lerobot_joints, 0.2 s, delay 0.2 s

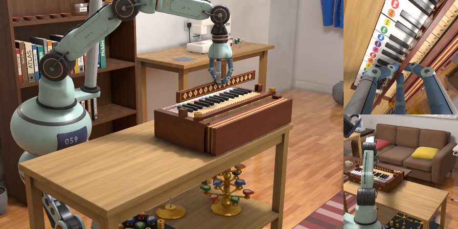R joints -37 37 56 -7 77 38, 496 372 195, 2 2 -100, 100 1 2, 13, tips 0 -14 148, 13 7 147, -14 6 146. Torso joints 162. Base. Camera 1548 -1009 602, -66 69 -30, 73 69 -1
{"j1.pos": -37.4, "j2.pos": 37.1, "j3.pos": 55.6, "j4.pos": -6.9, "j5.pos": 76.7, "j6.pos": 37.7, "grip.pos": 9, "thumb_x.pos": 0.0, "thumb_y.pos": -13.9, "thumb_z.pos": 147.7, "index_x.pos": 12.9, "index_y.pos": 6.9, "index_z.pos": 146.6, "middle_x.pos": -14.0, "middle_y.pos": 6.2, "middle_z.pos": 146.0, "t1.pos": 161.7, "forward.pos": 0.0, "left.pos": 0.0, "turn_left.pos": 0.0}

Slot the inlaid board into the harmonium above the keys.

{"j1.pos": -36.4, "j2.pos": 41.8, "j3.pos": 47.5, "j4.pos": -6.7, "j5.pos": 79.8, "j6.pos": 36.2, "grip.pos": 0, "thumb_x.pos": 0.0, "thumb_y.pos": 4.5, "thumb_z.pos": 137.5, "index_x.pos": 9.4, "index_y.pos": -5.3, "index_z.pos": 142.3, "middle_x.pos": -10.9, "middle_y.pos": -5.3, "middle_z.pos": 141.9, "t1.pos": 161.8, "forward.pos": 0.0, "left.pos": -0.1, "turn_left.pos": 0.0}
